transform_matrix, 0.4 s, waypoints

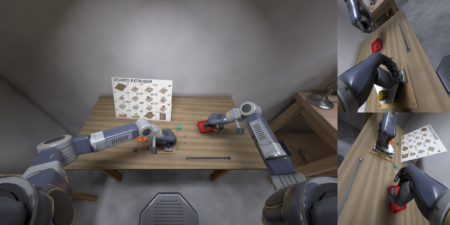R 481 -252 127, 0 0 -100, 34 94 0, 10, tips 17 29 107, 18 65 108, 6 43 74, -10 40 66, -21 39 60. L 413 1 71, 0 1 -100, -23 97 1, 17, tips 15 -30 124, 24 -62 125, 6 -61 125, -10 -43 56, -22 -42 51. Base. Head 0 50. Camera 111 0 733, 64 0 -77, 0 -100 0
right matrix: -0.942 0.336 -0.002 0.481 0.336 0.942 -0.001 -0.252 0.002 -0.002 -1.000 0.127; gripper: 0.010; thumb: 0.017 0.029 0.107; index: 0.018 0.065 0.108; middle: 0.006 0.043 0.074; ring: -0.010 0.040 0.066; little: -0.021 0.039 0.060
left matrix: -0.973 -0.231 -0.004 0.413 -0.231 0.973 0.011 0.001 0.002 0.011 -1.000 0.071; gripper: 0.017; thumb: 0.015 -0.030 0.124; index: 0.024 -0.062 0.125; middle: 0.006 -0.061 0.125; ring: -0.010 -0.043 0.056; little: -0.022 -0.042 0.051
base: 0.000 0.000 0.000
head: 0.000 0.873

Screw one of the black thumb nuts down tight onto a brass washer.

right matrix: -0.942 0.336 -0.002 0.481 0.336 0.942 0.000 -0.252 0.002 -0.001 -1.000 0.127; ring: -0.010 0.040 0.065
left matrix: -0.893 0.449 0.000 0.412 0.449 0.893 0.001 0.001 0.000 0.001 -1.000 0.072; gripper: 0.002; thumb: 0.016 -0.041 0.122; index: 0.023 -0.056 0.123; middle: 0.006 -0.056 0.123
